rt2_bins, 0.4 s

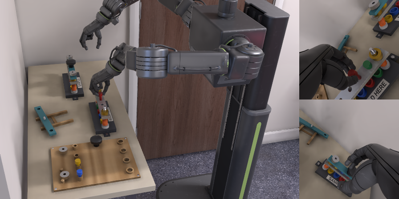R 494 -310 214, 0 0 -100, 100 1 0, 35, tips 13 16 105, 19 63 105, 5 63 105, -8 34 55, -18 33 50. L 491 -109 103, 0 0 -100, -97 25 0, 11, tips 13 -28 104, 20 -51 105, 5 -51 105, -9 -36 47, -18 -35 43. Base. Camera 666 1125 856, -25 -81 -53, -96 27 4

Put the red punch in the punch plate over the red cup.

0 128 128 128 128 128 128 145 128 128 128 128 128 128 128 128 128 128 128 128 128 128 128 128 128 121 128 128 128 255 128 128 128 128 128 128 128 128 128 128 128 128 128 128 128 128 128 128
